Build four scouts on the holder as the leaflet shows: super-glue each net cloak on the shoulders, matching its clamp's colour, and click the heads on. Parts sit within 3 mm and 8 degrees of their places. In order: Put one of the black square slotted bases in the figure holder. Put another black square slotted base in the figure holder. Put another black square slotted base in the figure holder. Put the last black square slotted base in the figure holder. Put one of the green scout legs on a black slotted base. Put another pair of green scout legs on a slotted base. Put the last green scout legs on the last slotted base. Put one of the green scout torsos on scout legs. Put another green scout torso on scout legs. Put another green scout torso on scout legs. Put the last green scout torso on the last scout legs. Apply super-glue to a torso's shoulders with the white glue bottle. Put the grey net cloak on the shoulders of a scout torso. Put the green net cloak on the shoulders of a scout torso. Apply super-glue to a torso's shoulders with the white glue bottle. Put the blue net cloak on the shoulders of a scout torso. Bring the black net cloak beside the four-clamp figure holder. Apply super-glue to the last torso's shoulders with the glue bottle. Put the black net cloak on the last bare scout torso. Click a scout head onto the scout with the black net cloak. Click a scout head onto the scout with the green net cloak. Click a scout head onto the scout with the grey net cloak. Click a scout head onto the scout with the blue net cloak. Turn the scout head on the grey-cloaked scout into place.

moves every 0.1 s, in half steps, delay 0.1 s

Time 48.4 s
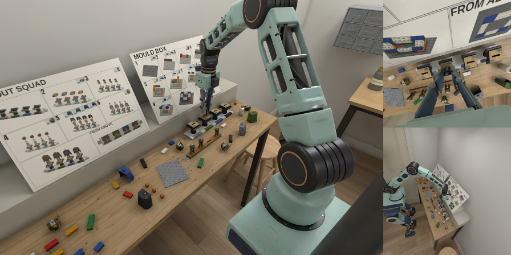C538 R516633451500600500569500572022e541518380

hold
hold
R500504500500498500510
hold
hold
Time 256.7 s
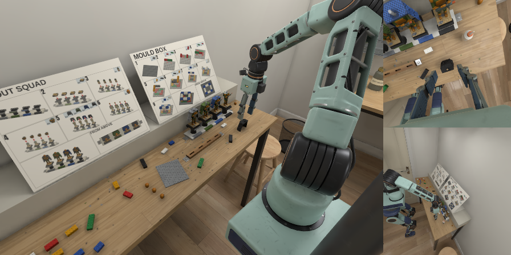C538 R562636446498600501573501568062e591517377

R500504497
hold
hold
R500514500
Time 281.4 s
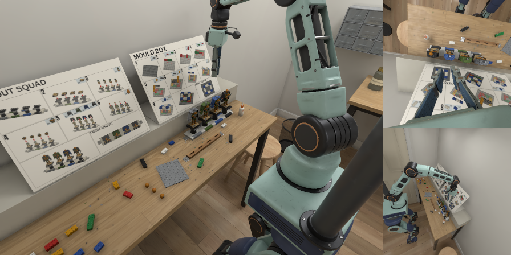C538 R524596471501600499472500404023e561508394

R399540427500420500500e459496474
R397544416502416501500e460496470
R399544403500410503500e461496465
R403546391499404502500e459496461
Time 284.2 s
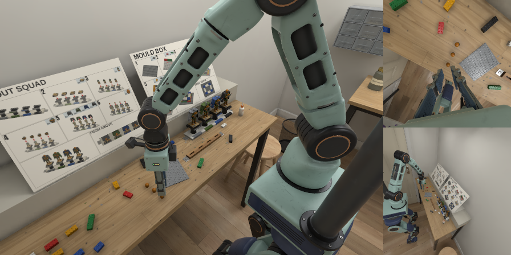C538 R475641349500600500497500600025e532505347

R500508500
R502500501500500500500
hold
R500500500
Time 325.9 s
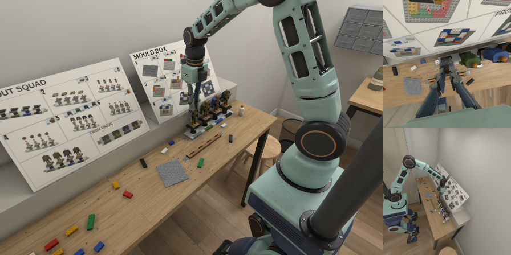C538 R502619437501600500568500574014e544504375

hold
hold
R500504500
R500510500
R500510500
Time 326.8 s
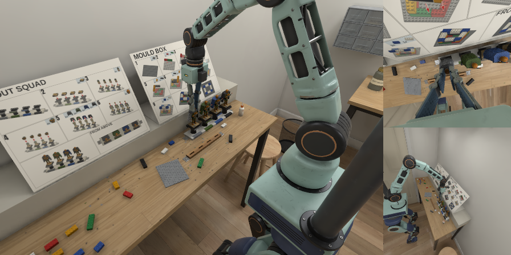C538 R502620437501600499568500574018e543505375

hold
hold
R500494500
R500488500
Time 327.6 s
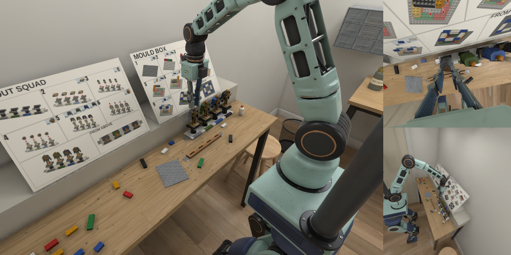C538 R502615437501600499567500574024e545504374

R597480501502502501540
R621486501500504500540
R626494500500504500540
R624500501500504500540
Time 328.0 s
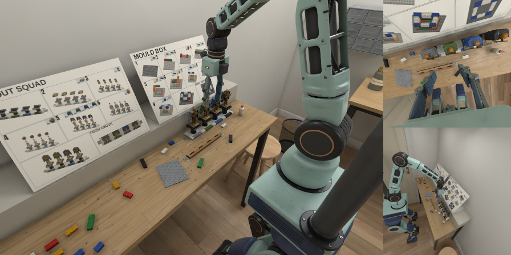C538 R524612437500600500569500573075e556498369

R598510500500502500540
R566518500500502497540
R532514500500500497527
hold
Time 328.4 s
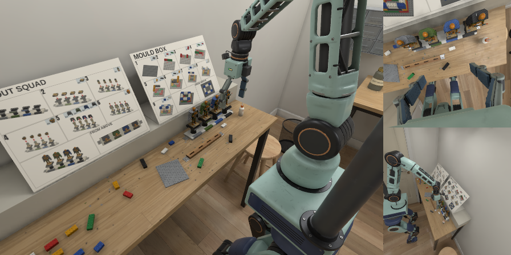C538 R543614437500600500570500571131e565495366

hold
hold
hold
hold
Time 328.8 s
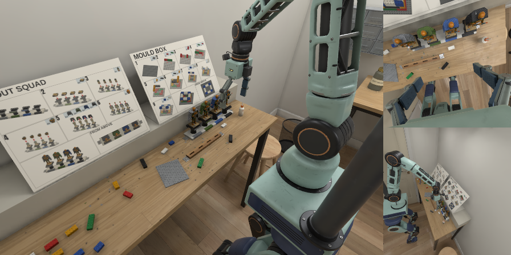C538 R543614437500600500570500572137e565495367

hold
hold
hold
hold
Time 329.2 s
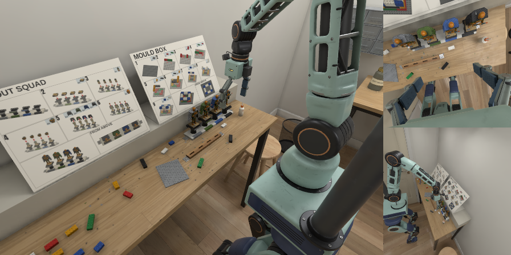C538 R543614437500600500570500572137e565495367

hold
hold
hold
hold
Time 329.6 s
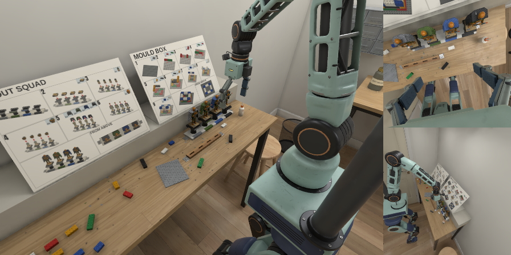C538 R543614437500600500570500572137e565495367

done
